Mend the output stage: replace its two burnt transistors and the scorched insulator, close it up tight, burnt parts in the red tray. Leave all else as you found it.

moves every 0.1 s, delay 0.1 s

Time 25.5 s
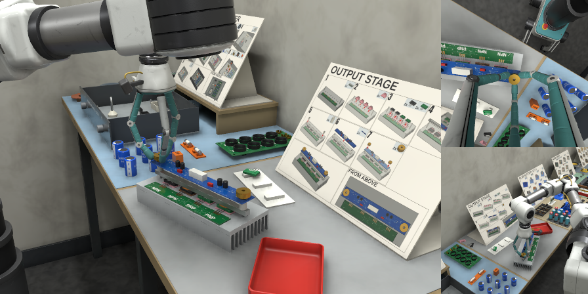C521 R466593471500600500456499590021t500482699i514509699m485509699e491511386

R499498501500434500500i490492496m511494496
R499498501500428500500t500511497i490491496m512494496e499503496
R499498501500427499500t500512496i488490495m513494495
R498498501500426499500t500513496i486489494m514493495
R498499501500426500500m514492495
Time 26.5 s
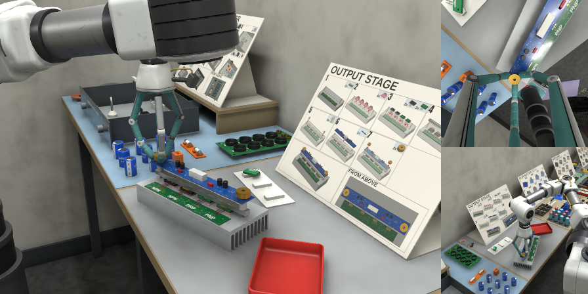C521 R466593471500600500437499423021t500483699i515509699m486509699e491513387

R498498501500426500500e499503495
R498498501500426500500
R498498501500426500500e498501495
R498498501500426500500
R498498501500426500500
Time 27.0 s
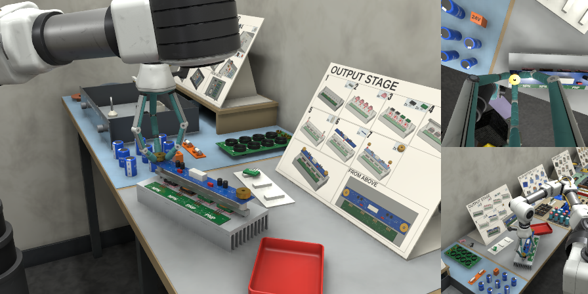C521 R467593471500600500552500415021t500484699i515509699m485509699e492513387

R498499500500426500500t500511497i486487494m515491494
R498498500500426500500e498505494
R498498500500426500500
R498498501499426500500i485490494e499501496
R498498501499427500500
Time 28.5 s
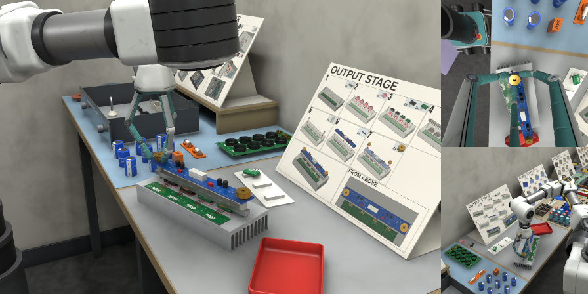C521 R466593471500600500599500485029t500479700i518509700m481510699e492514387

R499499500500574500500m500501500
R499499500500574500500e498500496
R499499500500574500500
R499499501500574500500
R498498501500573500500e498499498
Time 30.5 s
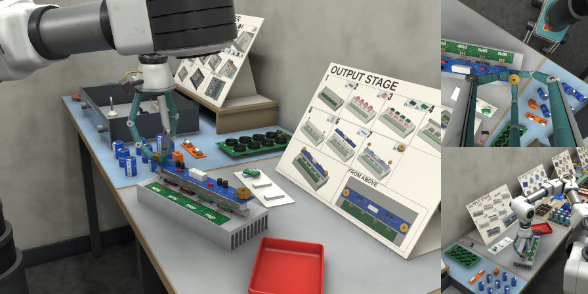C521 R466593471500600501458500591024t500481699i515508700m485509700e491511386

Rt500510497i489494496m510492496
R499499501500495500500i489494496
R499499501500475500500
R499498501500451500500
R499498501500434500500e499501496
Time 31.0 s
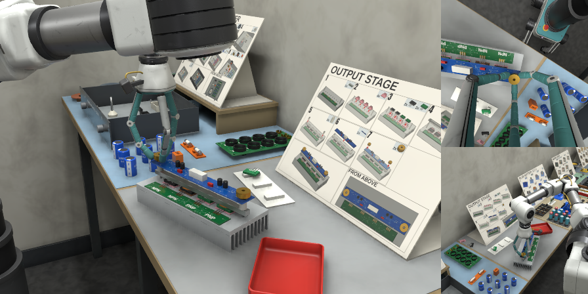C521 R466593471500600501445499583021t500482699i514509699m485508699e491512386

R499498501500428500500
R499498501500427500500t500510497i489491496m512493496
R499499501500426500500t500512497i487490495m514493495
R499498501500426499500t500513496i485489494m515492494
R498498501500426499500
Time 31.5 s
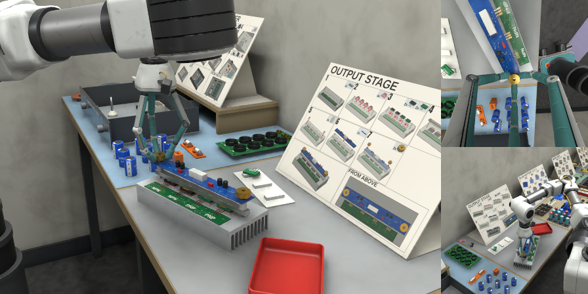C521 R466593471499600500400499501021t500482699i514509699m486508699e491512386

R498498501500426500500e499499496
R498499501500426500500
R498498501500426500500
R498498501500426500500e499502496
R498498501500426500500
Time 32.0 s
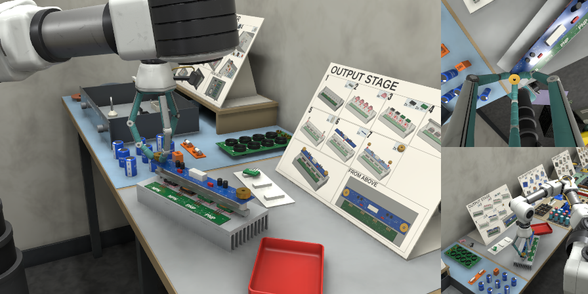C521 R466593471500600500466500406021t500483699i515509699m486509699e491513387

R498498501500426500500
R498498501500426500500e499504495
R498499501500426500500t500511497m514489495
R498498501500426500500e498502494
R498498501500426500500
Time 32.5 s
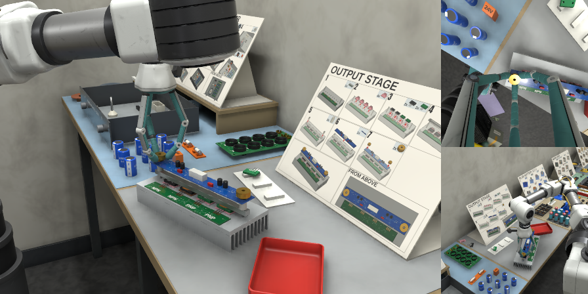C521 R467593471500600500570499428021t500483699i514510699m485509699e492514387

R497498500500427500500
R497499500500427500500i486487494m516491494e498505494
R498499500499426500500
R498498500499426500500e498501496
R498499500499426500500
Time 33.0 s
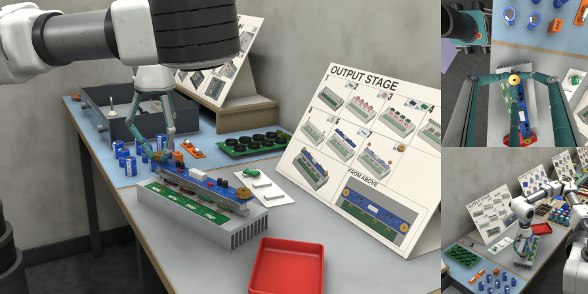C521 R467592471501600500595499531021t500483699i514509699m485509699e492515387

R498499500500434500500t500509498i489491496m512493496
R498499500500476500500t500503499i496497499m504498499
R498499500500523500500t500499500i500501500m499500500e498499496
R498499501500558500500i501501500m499501500
R498499501500570500500t500498500i501501500m498500500
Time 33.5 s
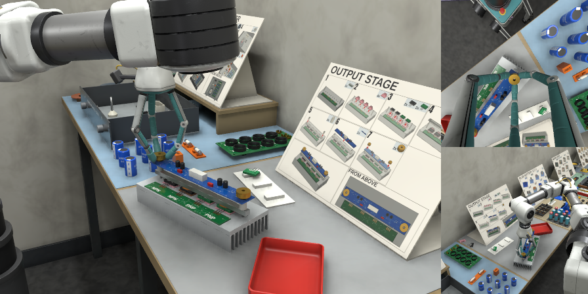C521 R466592471501600500568500573023t500482699i515509700m485510700e492515387

R499498501500573500500t500498500i502501500m498500500e499500495
R499499500500574500500i502501500
R499499500500574500500e498499495
R499499500500574500500t500499500i502501500m499501500
R499498500500574500500
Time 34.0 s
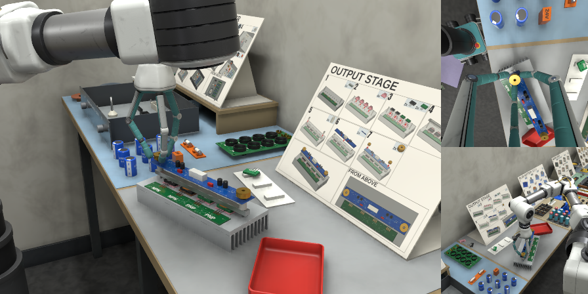C521 R466593471500600499593500463028t500479699i517511700m482510700e492514387

R499498500500574499500t500499500e498499495
R498499500500574499500i501500500
R498499501500574499500e498497496
R498499501500574500500
R499499500500574500500
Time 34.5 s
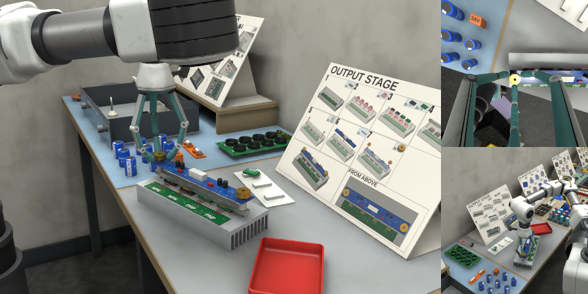C521 R466592471500600500507500400031t500478699i519512700m481511700e491513387

R499499500500573500500e498499495
R499499500500573500500
R499499501500574500500
R498499500500574500500e498498496
R498499500500574500500
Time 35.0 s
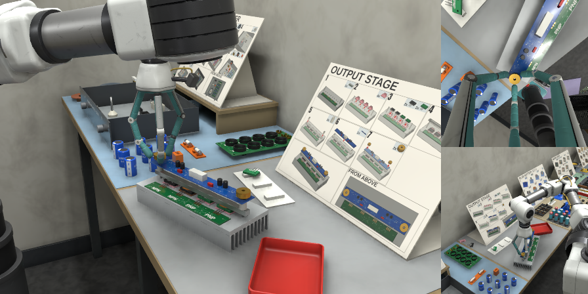C521 R466592471499600500413499450031t500478699i519512700m481511700e491512386

R498498500500574500500
R498499500500574500500e499499497
R499499500499574500500t500503500i497498500m503498500
R499499501500573500500t500505500i495497500m505497500
R499499501500569500500i495497500
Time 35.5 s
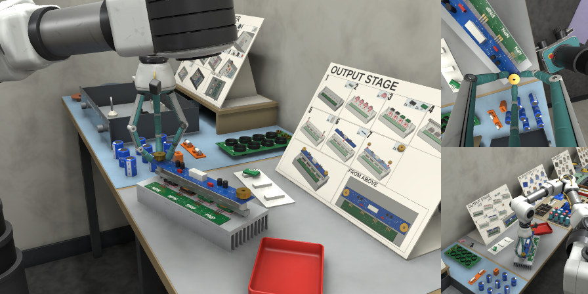C521 R466592471500600500417499556028t500480699i518511700m482510700e491511386

R499499501500549500500t500499500i495497500m505497500
Rt500503499i496498498m504497498
R498499500500508500500t500508497i490495496m509494496
Rt500513496i486493494m513492494e497496497
Rt500511497i489494496m510493496
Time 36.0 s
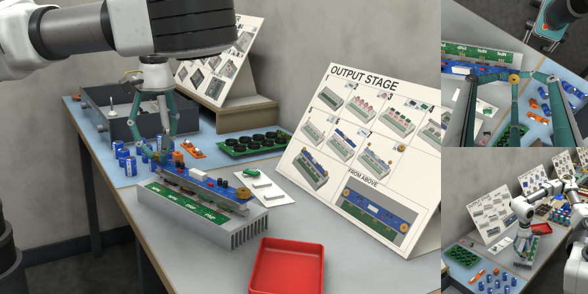C521 R466593471500600501458499591022t500481699i514508699m486509699e491511386

hold
Ri490493496m509492496
R498498500500496500500t500509497
R498498500500475500500
R498498500500451500500
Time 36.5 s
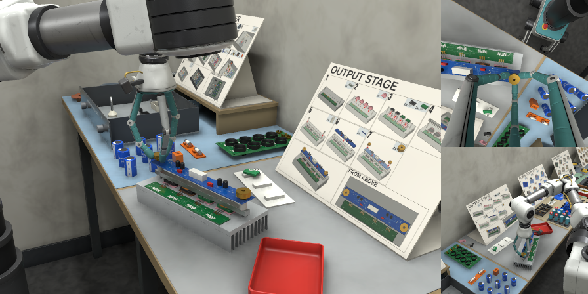C521 R466592471500600501458499591021t500482699i514509699m486509699e491511386

R499498500500434500500
R499498501500428499500t500509498i492492497m512494496
R499498501500427499500t500510497i490490496m513493495e499499497
R499498501500426499500t500512497i489489495m515492495
R499498501500426500500t500513496i486488494m515491494
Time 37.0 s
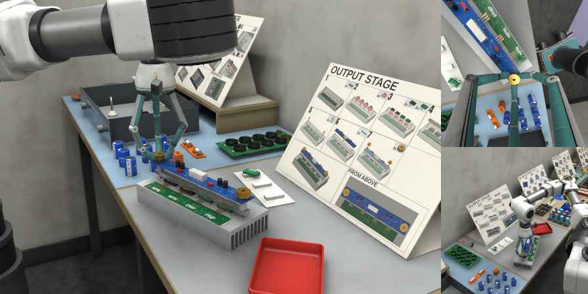C521 R466592471500600500401499512021t500482699i514509699m486508699e491512386

R499498501500426500500e499502496
R499498501500426500500
R499498501500426500500
R499498501500426500500
R499498501500426500500
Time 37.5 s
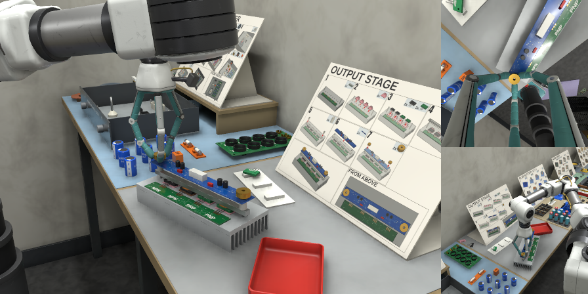C521 R466592471499600500437499422021t500482699i514509699m486508699e491512387

R498498501501426500500e498500496
R498498501501426500500
R498498502500426500500
R498498501500426500500
R498498501500426500500e499504496
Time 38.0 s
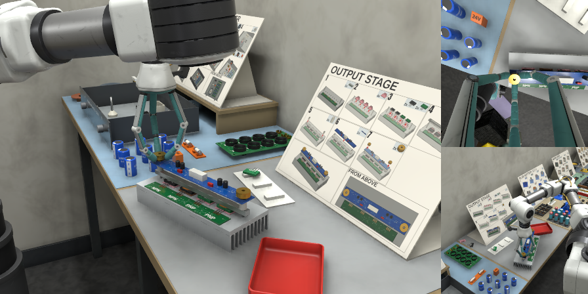C521 R467592471500600499552500415021t500483699i514509699m486509699e492514387

R498498501500426500500i487486494
R497498501500426500500e498500496
R497498501500426500500
R497498501500426500500
R497498501500426500500
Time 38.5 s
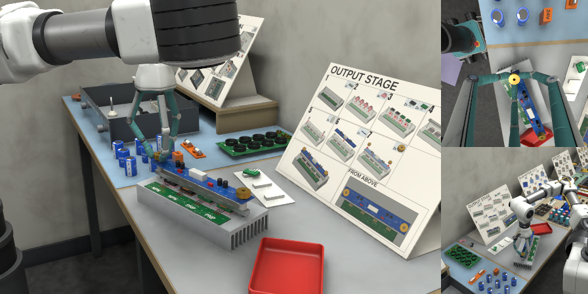C521 R467592471501600500599499510021t500482699i514509699m486509699e492514387

R498499501500426500500e498505493
R498499500500426501500
R498499500500426500500e497503494
R498498500499431500500
R497498500500451500500
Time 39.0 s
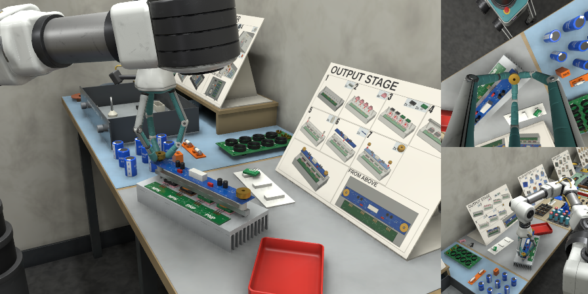C521 R467592471500600501534499594021t500482699i514508699m486508699e492515386

R498499500
R498499500500492500500
R498499500
hold
Rt500512497i486488494m513490495
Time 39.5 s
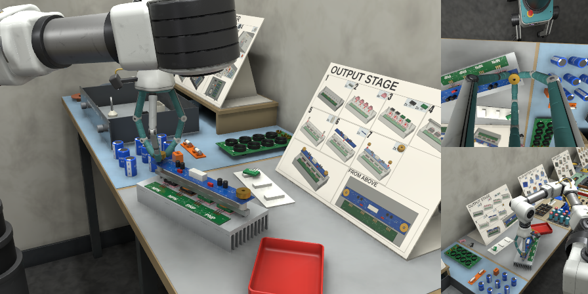C521 R466592471500600501502499600021t500482699i514508699m486508699e492516386

R498497500
R498494500
R498492500
R498492500
R498492500
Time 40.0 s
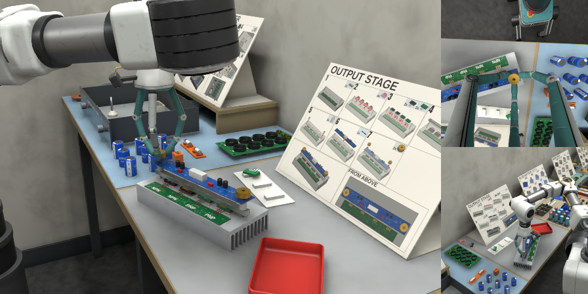C521 R466591471500600501502499600021t500481699i514508699m486508699e492515386

R499493501
R499494501
hold
hold
hold
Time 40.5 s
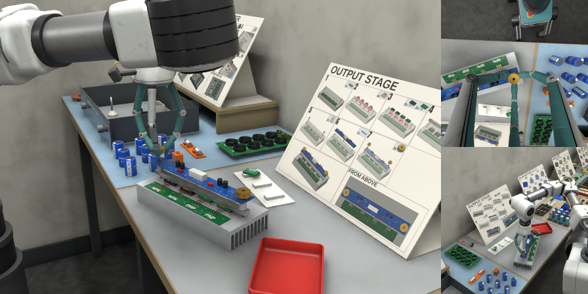C521 R466589471500600501503499600021t500481699i514507699m487508699e491515386

R505499507500512500500e500496502
R511499514500526500500
R518500522500543500500
R520501525500554500500
R521503525500561500500t500513496i486489494m512490495e507499518
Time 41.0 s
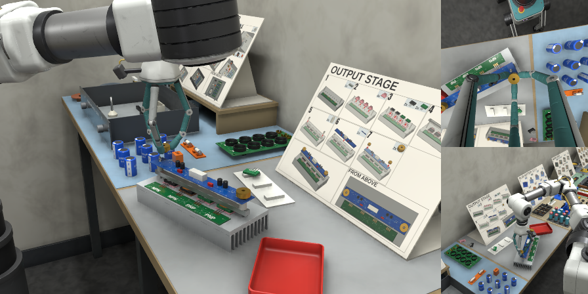C521 R470589475500600500528500596021t500481699i515507699m487507699e493513390

R519504524500563500500e506497517
R517507522500564500500e505496517
R517509521501564499500
R516512519501565499500
R514514518501565499500
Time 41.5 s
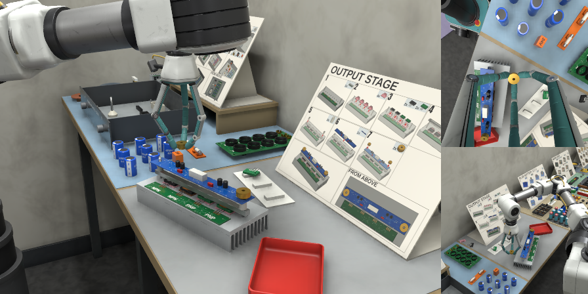C521 R480592486500600500597500524021t500481699i514507699m486507699e496512400

R513517516500564500500e504503514
R511520515500564500500
R510525513500564500500
R507529510500564499500
R505533507501560499500e503512507
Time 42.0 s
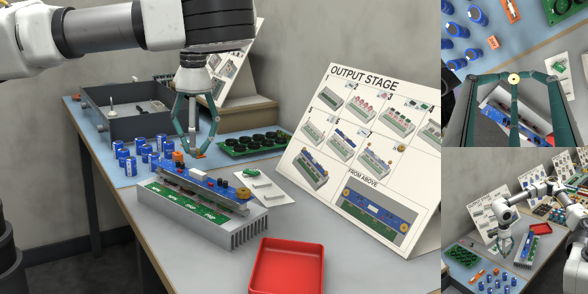C521 R485601493499600500574500432021t500481699i514507699m486507699e498515407

R502534504501553499500
R500527502501535499500
R499518501500517500500t500510497i489491496m509493497
R499508501500505500500t500503499i496497499m503498499
R499502500t500499500i501500500m499500500
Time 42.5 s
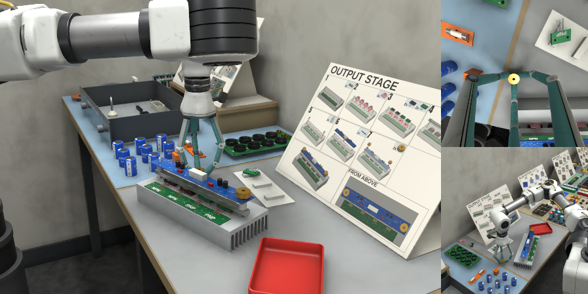C521 R487614494500600500524500403021t500481699i514507699m486507699e499519410

Rt500499500i501501500m499501500
Rt500499500i502501500m499501500
Rt500498500i502501500m498501500
Rt500495500i506503500m494503500
Rt500495500i505503500m494503500
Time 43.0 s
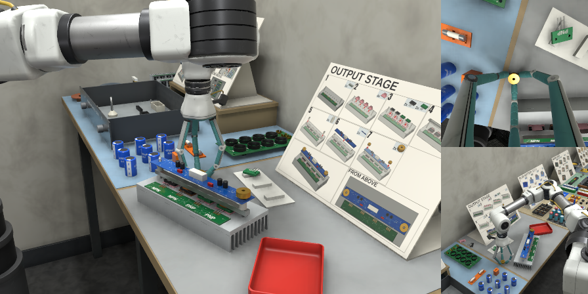C521 R487614494500600500524500403026t500478700i517509700m484509699e499519410

Rt500498500i504503500m496503500
hold
hold
hold
R499491500
R499480499500504500500t500498500i501501500m498501500
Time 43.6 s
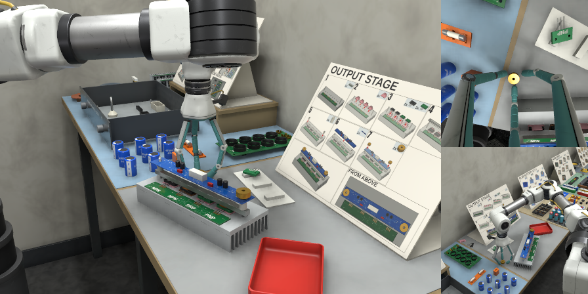C521 R487614494500600500524500403038t500474700i522512700m478512699e499518409

R501463494500521500500
R503451486500540500500i501501500e492480477
R507451475500556500500
R510457466500564500500
R512469460499568500500
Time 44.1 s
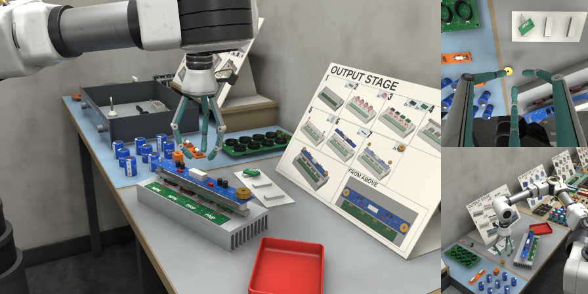C521 R489597489500600501475501403041t500472700i523514700m477513700e497512402

R514476458499569500500
R514482457499568500500e482503456
R514485457499568500500e481505457
R513488457499568500500e479508459
R513490458499569500500e478511462
